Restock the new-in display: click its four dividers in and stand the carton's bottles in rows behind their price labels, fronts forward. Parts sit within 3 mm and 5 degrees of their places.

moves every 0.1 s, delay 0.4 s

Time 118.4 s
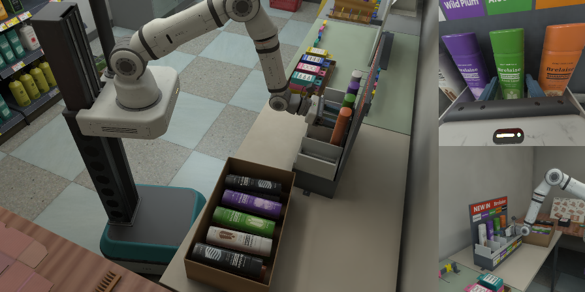C545 R608689468594518471471500404060e516593487

R469494508
R468493503500500502500
R470494495501501504500
R475494479502502509500
R478496465502503513500
R479498453503503517500
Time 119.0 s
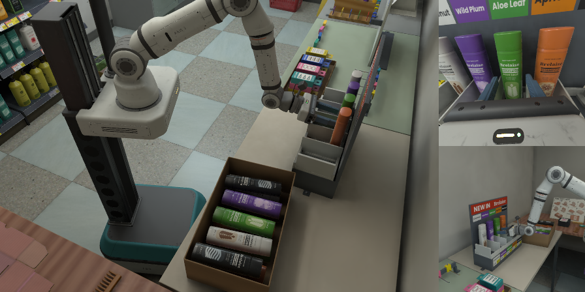C545 R598687470594518471471500404060e512587489

R478501448504503519500
R475502446504504519500
R472503446504504519500
R470504447504503520500
R469505448504503520500
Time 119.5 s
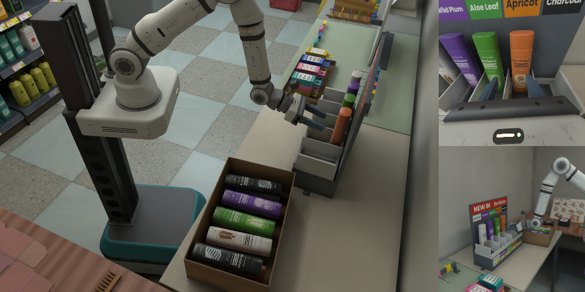C545 R586685455587538469467496406060e502574477

R468506449504503519500
R467506450504502519500
R466505451504502518500
R464504451504502518500
R463504452504502518500
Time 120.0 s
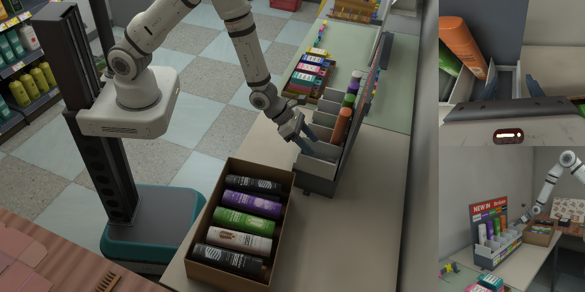C545 R571687427567567468464491407060e490567463

R462504452505501518500
R460504452505501517500
R460503452505501517500
R459502454505501517500
R459501455505500517500
